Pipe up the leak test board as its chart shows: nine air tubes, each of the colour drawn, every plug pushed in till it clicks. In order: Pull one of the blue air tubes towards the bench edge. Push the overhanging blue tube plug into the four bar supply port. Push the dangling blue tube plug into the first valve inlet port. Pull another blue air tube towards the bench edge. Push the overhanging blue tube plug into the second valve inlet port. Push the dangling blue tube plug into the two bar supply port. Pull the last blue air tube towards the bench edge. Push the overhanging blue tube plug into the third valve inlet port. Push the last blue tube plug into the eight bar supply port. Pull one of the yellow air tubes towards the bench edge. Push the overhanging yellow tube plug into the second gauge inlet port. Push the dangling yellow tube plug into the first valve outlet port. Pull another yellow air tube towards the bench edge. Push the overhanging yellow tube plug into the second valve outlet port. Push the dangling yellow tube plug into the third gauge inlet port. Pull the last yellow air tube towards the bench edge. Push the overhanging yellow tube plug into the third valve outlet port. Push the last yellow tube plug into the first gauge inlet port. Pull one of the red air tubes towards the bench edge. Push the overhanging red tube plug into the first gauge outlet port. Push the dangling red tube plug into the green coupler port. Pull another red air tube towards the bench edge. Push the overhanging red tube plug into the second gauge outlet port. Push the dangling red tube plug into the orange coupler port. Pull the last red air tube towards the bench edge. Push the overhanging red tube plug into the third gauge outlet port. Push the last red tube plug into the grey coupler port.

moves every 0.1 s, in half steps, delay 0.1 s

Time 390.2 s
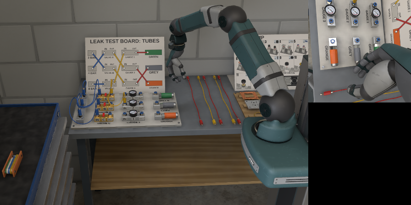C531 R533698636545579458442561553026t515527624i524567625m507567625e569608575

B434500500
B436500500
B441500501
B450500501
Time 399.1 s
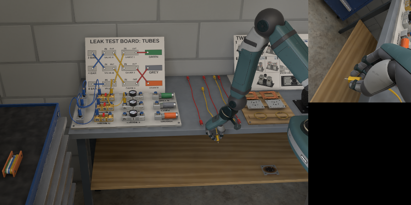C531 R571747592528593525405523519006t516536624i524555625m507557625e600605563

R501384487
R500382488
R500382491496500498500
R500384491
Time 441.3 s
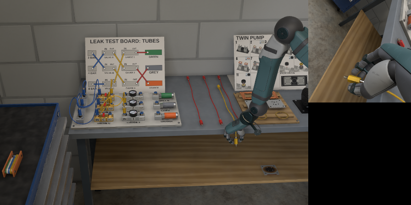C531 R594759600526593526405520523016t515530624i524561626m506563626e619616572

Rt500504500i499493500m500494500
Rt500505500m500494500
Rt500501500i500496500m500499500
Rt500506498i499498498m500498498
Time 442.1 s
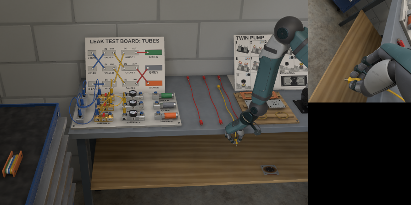C531 R594759600526593526405520523005t515535624i523554625m506557626e619616572

hold
hold
R502482485500496500500
R502462471500494500500
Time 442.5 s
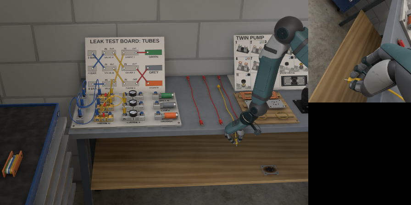C531 R594759599526593526405520522004t515535624i524553625m507557626e620615572

R502434467498494499500
R503416470
R504398477496498498500
R502390483
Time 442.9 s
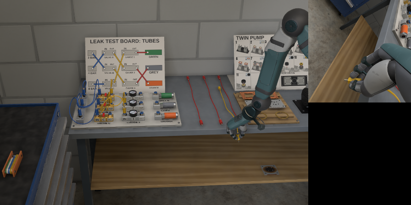C531 R594745593525593527404521519004t515535624i524553625m507557626e627601561

R501384489496500498500
R501384489495500497500
R500382491496500495500
R499382490496500495500
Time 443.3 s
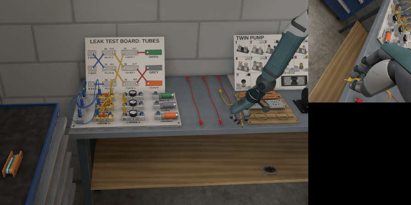C531 R595721590527593525404523518004t515535624i524553625m507557626e644586547

R496382491494500494500
R496384491493498492500
R496384491493498492500
R495382493493498492500
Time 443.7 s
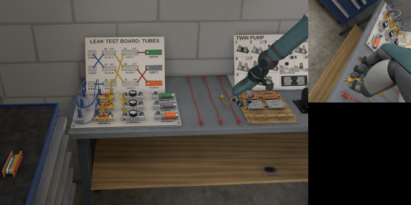C531 R594697588530593522405527516004t515535624i524553625m507557626e658579534

R493382492493498492500
R493382492493496492500
R493384492493496492500
R494384490491496491500
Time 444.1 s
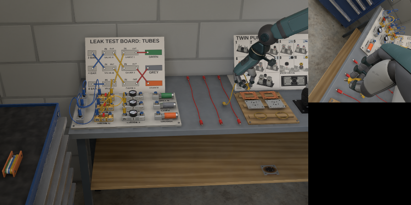C531 R593676586533592519406531513004t515535624i524553625m507557626e666578528

R494386490491496491500i499496499m499492496
R492394486493496492500
R483436472496492495500
R476484457498486499500
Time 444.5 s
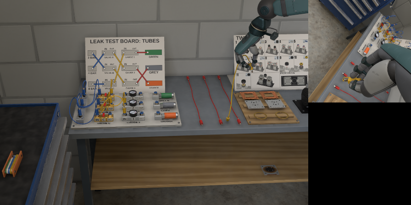C531 R592651582539591516408538508004t515535624i524553625m506557626e670578524

R472526451501484503500
R472550451503484504500
R476554457502486505500
R481544464502488505500
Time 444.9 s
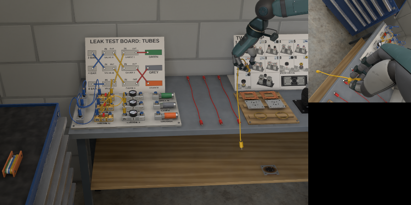C531 R588656574536591520407537500004t515536624i524553625m506557626e670578524

R488526477
hold
Rt500511497i499496498
hold
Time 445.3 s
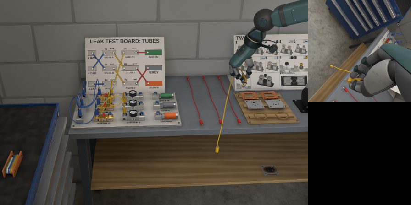C531 R585662570533592523406535495004t515536624i524553625m506557626e670578524

hold
hold
hold
hold
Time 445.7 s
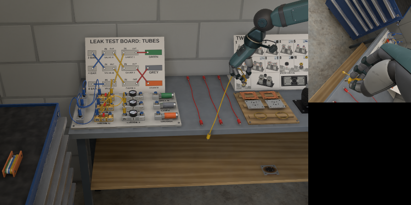C531 R585662570533592523406535495004t515535624i524552625m506557626e670578524

hold
B501500500
B505500500
B514500500
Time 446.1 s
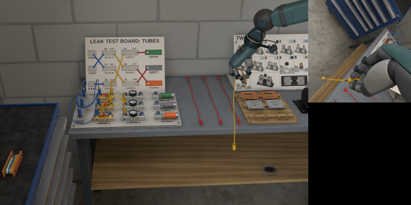C531 R585662570533592523406535495004t515535624i524552625m506557626e669578524

R497500501500500500500 B524500500
B535500500
B544500501
B552500501
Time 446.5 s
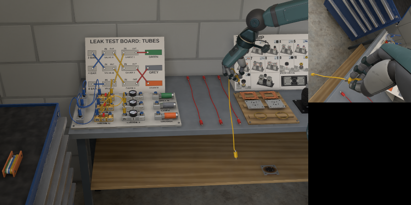C531 R576662569533592523406535495004t515535624i524552625m506557626e661578524

B559500501
B565500500
B569500501
B571500501
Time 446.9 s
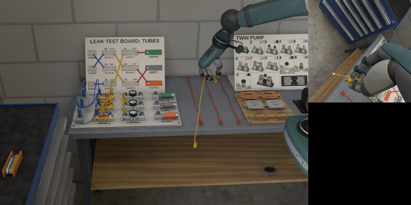C531 R553662568533592523406535495004t515535624i524552625m506557626e638578522

B573500501
B573500500
B571500500
B567500501
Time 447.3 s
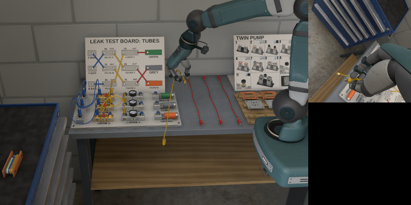C531 R523662566533592523406535495004t515535624i524552625m506557626e608578520

Rt499511496i499497499m500491495 B562500501
B556500501
B549500500
B540500500
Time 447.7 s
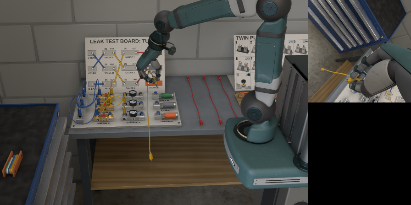C531 R494662564533592523406535495004t515535624i524552625m507557625e577578518

B530500500
R503498499 B520500500
B510500500
hold
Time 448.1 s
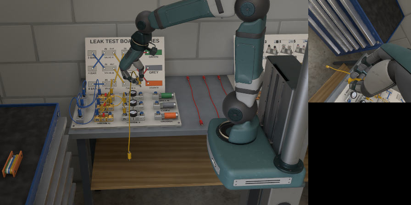C531 R483662563533592523406535495004t515535624i524552625m507557625e568578518

hold
hold
hold
hold
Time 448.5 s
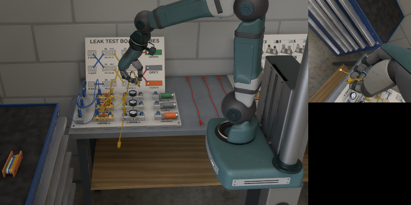C531 R483662563533592523406535495004t515535624i524552625m507557625e568578518

R489514508503498504500
R478530515505498507500
R460552526508496511500
R449568534511494513500
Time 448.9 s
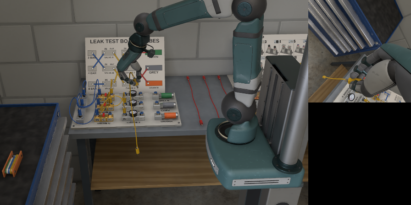C531 R481665564530592525406533494004t515535624i524552625m507557625e566578519

R444576540512494516500
R442578543514494517500
R444574551514496517500
R449572559514498517500
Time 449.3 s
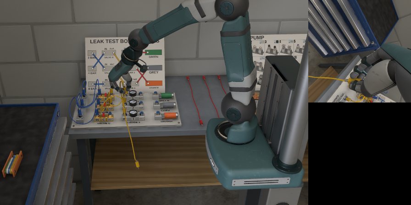C531 R468681574519592534403523493004t515535624i524552625m507557625e551581527

R453568568514502517500
R458564575513504514500
R463558583514504512500t501512496i499498499
R468554587514504512500
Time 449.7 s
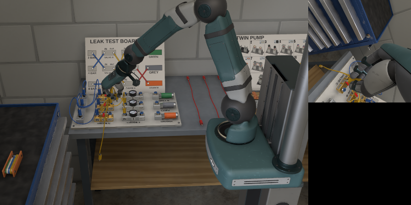C531 R459693586512591541401515495004t515535624i524552625m507557625e541585534

R470552591514506512500
R470552591514506512500
R472550583512506511500
R478548573511504509500
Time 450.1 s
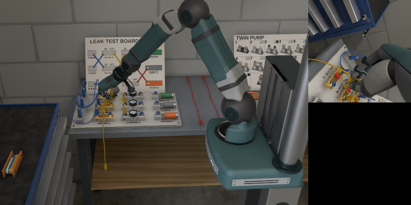C531 R452704604507587548400508500004t515535624i523553625m507557625e530593545

R482546557510502508500
R488548542507502504500
R493552526505502503500
R495554513
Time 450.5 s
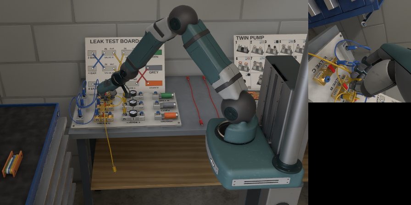C531 R448714616504585553400503503004t515535624i523553625m507557625e523602554

R497552505t501513496i499495498m499493497
R499544502
R501526498
R501510498
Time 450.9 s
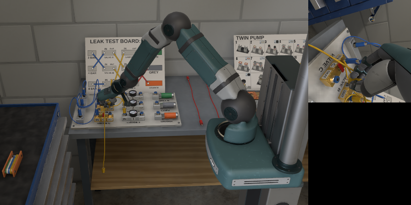C531 R448725618504584554400502503004t515535624i523552625m506557625e518609558

hold
R500500500500500500500
hold
R500502500
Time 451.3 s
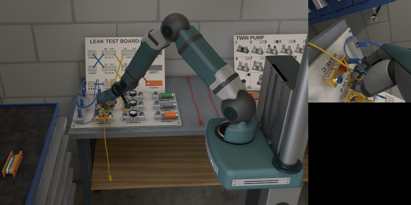C531 R448725618504584554400502503004t515535624i523552625m506557625e518609558

R504510497501500503500
R505516496502500505500
R504516497503500504500
R500512500
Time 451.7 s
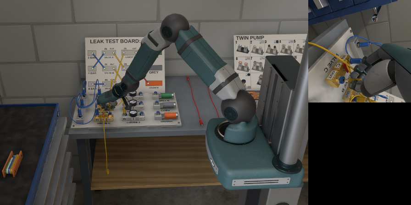C531 R448727618502584555400501504004t515535624i523552625m506557625e517610558

R498506504
R497504505
R496502507
R496502507
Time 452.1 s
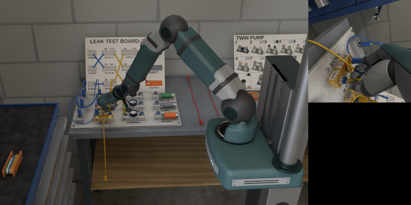C531 R448729618502583555400500504004t515535624i523552624m506557625e516611559

R497504505
R499506502
R502508496
R505510496
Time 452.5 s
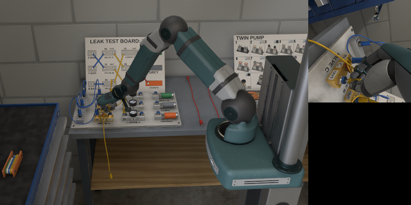C531 R447729619502583555400500504004t514535624i523551624m506557626e516612559

hold
hold
R500506500
hold
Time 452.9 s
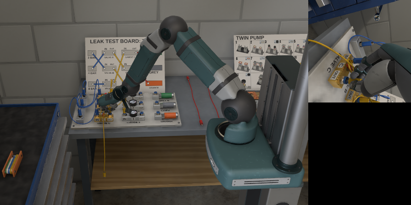C531 R448730618502583555400500504004t514536624i523551624m506557626e516612559

hold
Rt502517494i498494498m500490496
R500506500t504526489i497489495m499486493
R500508500t504527488
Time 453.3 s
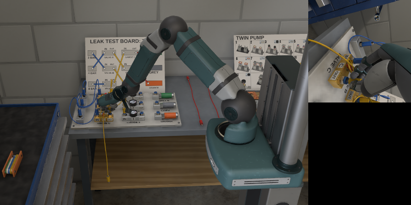C531 R448730618502583555400500504004t514536624i523551624m506557626e516612559

R502512501i498489495m499485492
R502514501
R502516501
R502520501
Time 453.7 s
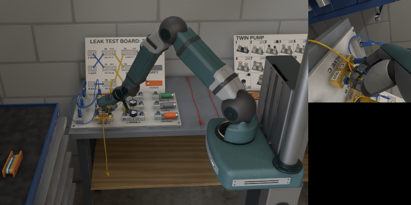C531 R448730618502583556400500504001t515538623i523550624m505558626e516613560

R504524502498502499500
R504528502
R504530502
R501528503
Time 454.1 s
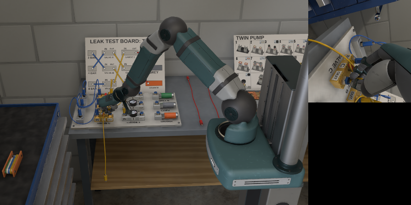C531 R448732618502583555400499504000t516540622i524549624m505559626e515614560

hold
hold
hold
hold
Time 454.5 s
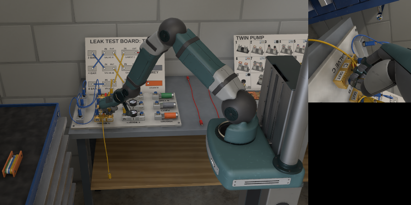C531 R448733618501583555400499504000t516540622i523547623m505559626e515614560

R499502502500500500500
hold
hold
hold
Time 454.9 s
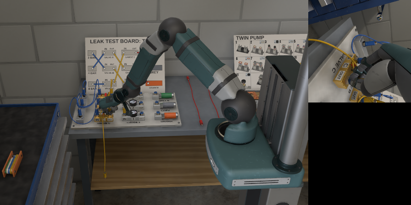C531 R448733618502583555400499504000t516540622i523547623m505559626e515614560

hold
R500500500
hold
hold
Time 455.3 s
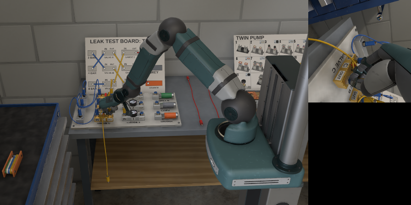C531 R449733618502583555400499504000t516540622i523548623m505559626e515614560

hold
Rt502521491i498494497m500484492
Rt501510496i499501499m501492495
Rt499496501i500512502m501501498
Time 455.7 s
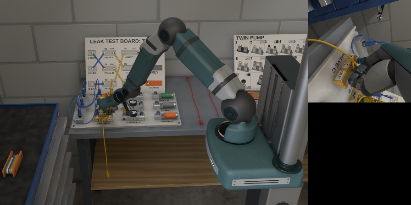C531 R449733618502583555400499504000t516540622i523548623m504559626e515614560

Rt499488502i501515502m502506499
Rt499486502i501516502m501506499
R499502502t499488502i501515502m501505500
Rt500496501i500511501m501504500
